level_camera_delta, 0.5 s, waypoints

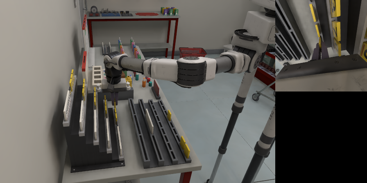R -96 580 853, 0 100 1, -99 0 -17, 5. Base. Camera 656, 1 52 86, 100 -3 0

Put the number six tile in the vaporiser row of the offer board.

R499511499500500501495 B500500500
